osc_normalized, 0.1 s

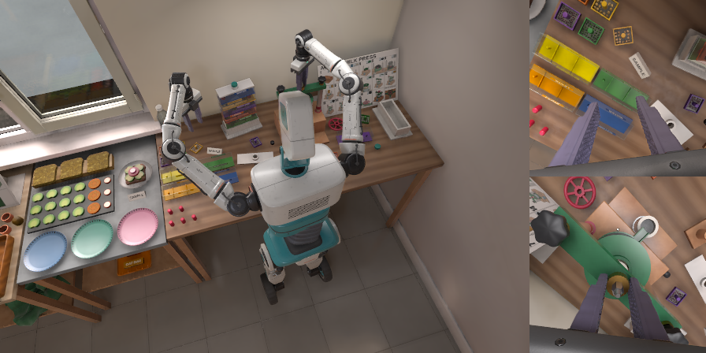R 569 -262 312, 0 0 -100, -51 86 0, 30. L 538 293 308, 0 0 -100, 56 -83 0, 53. Base. Camera -533 294 1391, 52 -15 -84, -36 -93 -5

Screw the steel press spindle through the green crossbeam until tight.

[0.002, 0.001, 0.000, 0.000, -0.002, 0.004, 0.30, 0.000, 0.000, 0.000, 0.000, 0.000, 0.000, 0.18, 0.000, 0.000, 0.000]
